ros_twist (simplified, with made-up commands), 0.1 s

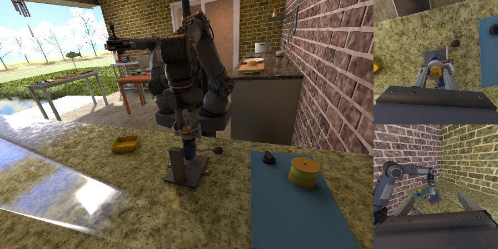R 283 -216 391, 62 78 -9, 79 -62 4, 110. L 549 206 141, 0 0 -100, 26 96 0, 38. Base. Camera 967 417 385, -80 -40 -45, -40 91 -11

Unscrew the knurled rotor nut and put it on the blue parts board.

right_twist: {linear: {x: 0.000, y: 0.000, z: 0.000}, angular: {x: 0.00, y: 0.00, z: 0.00}}
right_gripper: {position: 0.110}
left_twist: {linear: {x: 0.002, y: -0.003, z: 0.005}, angular: {x: 0.01, y: 0.00, z: -1.73}}
left_gripper: {position: 0.038}
cmd_vel: {linear: {x: 0.000, y: 0.000}, angular: {z: 0.00}}
